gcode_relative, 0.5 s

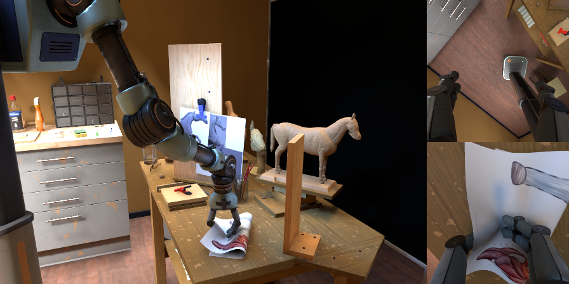R 325 -459 795, 2 -3 -100, 46 -89 3, 9, tips 0 -12 143, 12 15 145, -12 13 145. L 314 327 1376, 0 0 -100, 0 -100 0, 126, tips 0 75 145, 12 -74 147, -12 -74 147. Camera -561 -846 1353, 87 42 -25, 43 -90 -1

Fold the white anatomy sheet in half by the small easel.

T1 G91 G1 X-23.3 Y10.3 Z0.6 A2.8 B1.5 C0.0 S16.1
T2 G91 G1 X-0.5 Y0.1 Z0.1
